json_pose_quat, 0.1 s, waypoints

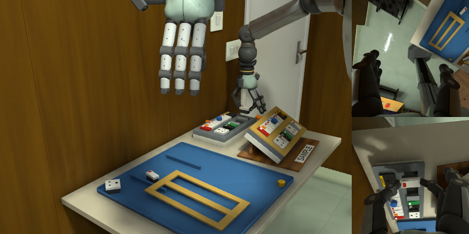R 400 -660 95, -1 1 -100, -92 39 1, 39, tips 0 -29 144, 23 78 145, 0 27 146, -23 89 140. L 418 245 457, 0 0 -100, 0 -100 0, 126, tips 0 76 145, 23 -74 147, 0 -74 147, -23 -74 147. Base. Camera 279 813 598, 27 -90 -35, -96 -28 -2
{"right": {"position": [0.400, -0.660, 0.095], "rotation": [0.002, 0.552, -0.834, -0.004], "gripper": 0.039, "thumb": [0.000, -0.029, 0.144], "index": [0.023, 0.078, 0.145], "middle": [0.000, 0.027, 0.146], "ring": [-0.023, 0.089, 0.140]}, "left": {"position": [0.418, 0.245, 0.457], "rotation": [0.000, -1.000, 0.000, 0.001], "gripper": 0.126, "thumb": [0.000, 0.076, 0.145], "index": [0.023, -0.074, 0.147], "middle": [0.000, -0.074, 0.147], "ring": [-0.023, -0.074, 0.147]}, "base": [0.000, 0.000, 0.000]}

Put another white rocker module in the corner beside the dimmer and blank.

{"right": {"position": [0.401, -0.660, 0.087], "rotation": [0.001, 0.552, -0.834, -0.002], "gripper": 0.024, "thumb": [0.000, -0.010, 0.138], "index": [0.023, 0.077, 0.145], "middle": [0.000, 0.000, 0.136], "ring": [-0.023, 0.090, 0.139]}, "left": {"position": [0.418, 0.246, 0.457], "rotation": [0.000, -1.000, 0.000, 0.000]}, "base": [0.000, 0.000, -0.001]}
